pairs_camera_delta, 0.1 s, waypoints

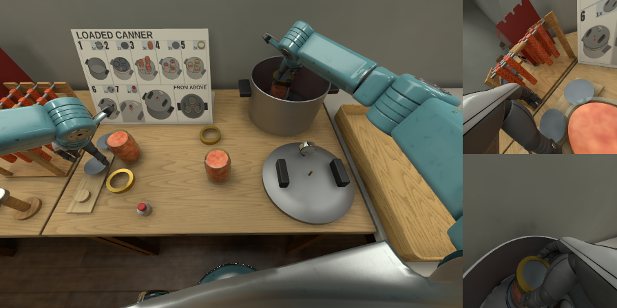R 191 -281 685, -21 32 92, 76 -54 36, 69, tips 15 4 124, 24 88 126, 6 88 125. L -418 15 553, 0 57 82, 98 15 -10, 84, tips 15 3 124, 24 -96 126, 6 -96 125. Base. Camera 1322, 0 -57 -82

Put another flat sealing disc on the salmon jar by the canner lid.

R: position x=+0 y=+0 z=-1 rotation rx=-0.1 ry=-0.1 rz=+0.1 grip=+4 thumb thumb_x=+0 thumb_y=-1 thumb_z=+0 index index_x=+0 index_y=+2 index_z=+0 middle middle_x=+0 middle_y=+3 middle_z=+0 | L: position x=+0 y=+13 z=+19 rotation rx=+0.2 ry=-0.1 rz=-0.1 grip=-1 thumb thumb_x=+0 thumb_y=+0 thumb_z=+0 index index_x=+0 index_y=+0 index_z=+0 middle middle_x=+0 middle_y=+0 middle_z=+0 | base forward=+0 left=+0 turn_left=+0.0
